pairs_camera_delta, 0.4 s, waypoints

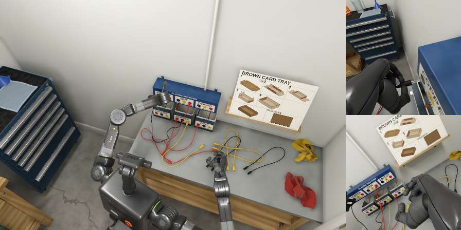R 205 218 1365, -54 -34 77, 81 -48 35, 9, tips 17 29 106, 18 64 108, 6 43 74, -10 40 66, -22 39 59. L -118 -96 1780, 17 19 97, 97 14 -20, 1, tips 18 -34 106, 18 -57 108, 7 -45 62, -10 -43 55, -22 -42 51. Base. Camera 1602, -1 -59 -81

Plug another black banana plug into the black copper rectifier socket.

R: position x=+0 y=+0 z=+0 rotation rx=+0.0 ry=+0.0 rz=+0.0 thumb thumb_x=+0 thumb_y=+0 thumb_z=+0 index index_x=+0 index_y=+0 index_z=+0 middle middle_x=+0 middle_y=+0 middle_z=+0 ring ring_x=+0 ring_y=+0 ring_z=+0 little little_x=+0 little_y=+0 little_z=+0 | L: position x=+3 y=-13 z=+8 rotation rx=-1.2 ry=+1.9 rz=+3.1 grip=-1 thumb thumb_x=+0 thumb_y=-8 thumb_z=-4 index index_x=+1 index_y=+7 index_z=-4 middle middle_x=+0 middle_y=+0 middle_z=+0 ring ring_x=+0 ring_y=+0 ring_z=+1 little little_x=+0 little_y=+0 little_z=+0 | base forward=+0 left=+0 turn_left=+0.0
